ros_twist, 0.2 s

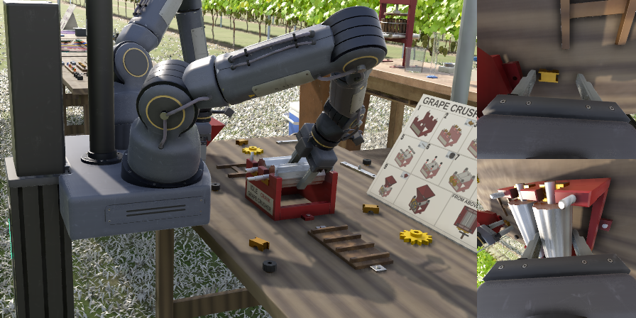R 429 -27 93, -15 57 -81, 0 -81 -58, 56. L 319 370 23, 0 0 -100, -16 -99 0, 78. Base. Camera -254 -1259 519, 38 88 -27, 92 -38 4

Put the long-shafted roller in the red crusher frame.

right_twist: {linear: {x: -0.001, y: 0.000, z: -0.005}, angular: {x: 0.00, y: 0.01, z: -0.01}}
right_gripper: {position: 0.066}
left_twist: {linear: {x: -0.002, y: 0.000, z: 0.001}, angular: {x: 0.00, y: 0.00, z: 0.00}}
left_gripper: {position: 0.038}
cmd_vel: {linear: {x: 0.000, y: 0.000}, angular: {z: 0.00}}
